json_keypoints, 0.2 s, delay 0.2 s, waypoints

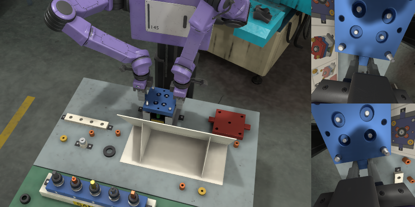R 283 -77 923, 0 1 -100, 100 -2 0, 24. L 286 92 922, 0 1 -100, -100 2 0, 24. Base. Camera 1172 202 1975, -62 -15 -77, -24 97 0
{"right": {"points": [283.5, -78.6, 1043.0, 261.4, -76.6, 923.0, 305.2, -77.4, 923.0]}, "left": {"points": [286.9, 91.0, 1041.7, 264.5, 92.0, 921.8, 308.3, 91.2, 921.6]}, "base": [0.0, 0.0, 0.000]}

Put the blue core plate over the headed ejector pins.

{"right": {"points": [282.9, -77.6, 1032.7, 272.4, -77.1, 912.7, 292.8, -77.5, 912.7]}, "left": {"points": [285.6, 91.1, 1031.5, 275.6, 91.3, 911.5, 295.6, 91.1, 911.5]}, "base": [0.0, 0.0, 0.001]}
